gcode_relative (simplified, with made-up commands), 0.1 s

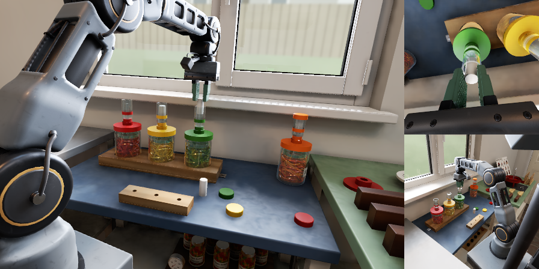R 565 -50 250, -1 0 -100, -18 98 0, 20. Base. Camera -116 -356 338, 88 38 -27, 41 -91 5

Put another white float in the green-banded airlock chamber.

G91 G1 X-0.2 Y-0.2 Z-4.0 A0.0 B0.0 C0.0 S15.0
